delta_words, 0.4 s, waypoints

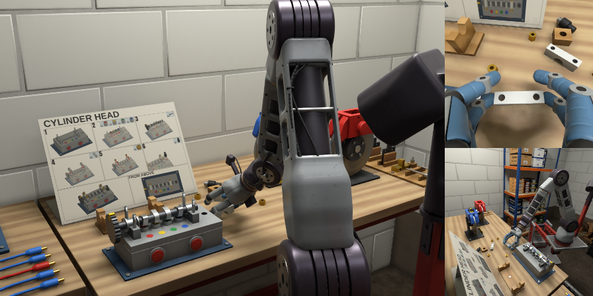R -9 548 1210, -49 66 57, 75 -1 66, 44, tips 18 -32 145, 18 28 145, -18 42 147, -18 -42 147. Base. Camera 591, 0 30 95, 100 1 0

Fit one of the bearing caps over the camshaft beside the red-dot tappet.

R left 7 up 97 near 2 ccw 13 tipleft 1 open 22t500491501i500513502m500499500r500501500 B500500500
